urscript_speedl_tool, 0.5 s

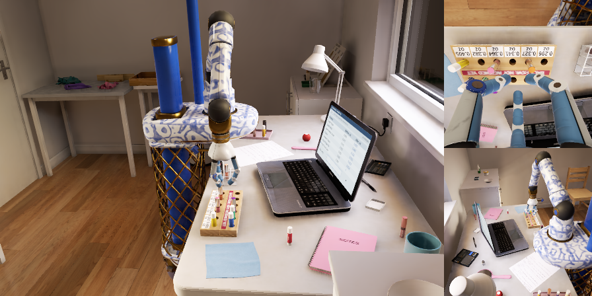R -27 582 1150, 0 100 0, 61 1 79, 29, tips 0 -22 147, 20 11 147, -19 11 147. Base. Camera 695, -2 37 93, 100 5 0

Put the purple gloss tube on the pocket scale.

speedl(in_tool([-0.113, -0.060, 0.018, 0.00, 0.00, 0.00]), a=5)
rq_move(202)
set_thumb([0.000, 0.000, 0.000])
set_index([0.000, 0.000, 0.000])
set_middle([0.000, 0.000, 0.000])
set_base([0.000, 0.000, 0.000])
